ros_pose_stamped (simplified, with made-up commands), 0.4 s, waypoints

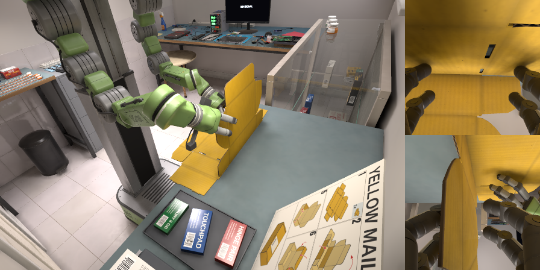R 616 -109 156, 11 76 -63, -99 10 -5, 27, tips 19 -23 147, 18 20 146, -18 20 146, -18 -21 146. L 569 90 30, 82 -1 -57, 1 100 0, 96, tips 19 56 147, 18 -56 147, -18 -55 147, -18 55 147. Base. Camera 895 -583 544, -48 63 -61, 83 54 -10
right_pose: {position: {x: 0.6163, y: -0.1095, z: 0.1561}, orientation: {x: -0.614, y: 0.663, z: 0.268, w: 0.333}}
right_gripper: {position: 0.0273}
right_thumb: {thumb_x: 0.0185, thumb_y: -0.0231, thumb_z: 0.1466}
right_index: {index_x: 0.0184, index_y: 0.0202, index_z: 0.1460}
right_middle: {middle_x: -0.0184, middle_y: 0.0202, middle_z: 0.1460}
right_ring: {ring_x: -0.0184, ring_y: -0.0210, ring_z: 0.1462}
left_pose: {position: {x: 0.5685, y: 0.0903, z: 0.0298}, orientation: {x: 0.006, y: 0.887, z: -0.005, w: 0.462}}
left_gripper: {position: 0.0959}
left_thumb: {thumb_x: 0.0186, thumb_y: 0.0559, thumb_z: 0.1467}
left_index: {index_x: 0.0184, index_y: -0.0560, index_z: 0.1467}
left_middle: {middle_x: -0.0184, middle_y: -0.0554, middle_z: 0.1468}
left_ring: {ring_x: -0.0184, ring_y: 0.0552, ring_z: 0.1468}
base: {forward: 0.0000, left: 0.0000, turn_left: 0.000}

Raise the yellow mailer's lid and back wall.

right_pose: {position: {x: 0.6800, y: -0.1738, z: 0.1515}, orientation: {x: -0.375, y: 0.709, z: 0.451, w: 0.391}}
right_gripper: {position: 0.0842}
right_thumb: {thumb_x: 0.0185, thumb_y: -0.0543, thumb_z: 0.1468}
right_index: {index_x: 0.0184, index_y: 0.0551, index_z: 0.1469}
right_middle: {middle_x: -0.0184, middle_y: 0.0551, middle_z: 0.1469}
right_ring: {ring_x: -0.0184, ring_y: -0.0543, ring_z: 0.1465}
left_pose: {position: {x: 0.5659, y: 0.0902, z: 0.0161}, orientation: {x: 0.006, y: 0.891, z: -0.002, w: 0.453}}
left_gripper: {position: 0.0944}
left_thumb: {thumb_x: 0.0205, thumb_y: 0.0511, thumb_z: 0.1466}
left_index: {index_x: 0.0184, index_y: -0.0585, index_z: 0.1470}
left_middle: {middle_x: -0.0184, middle_y: -0.0558, middle_z: 0.1467}
left_ring: {ring_x: -0.0184, ring_y: 0.0555, ring_z: 0.1468}
base: {forward: 0.0000, left: -0.0001, turn_left: 0.000}
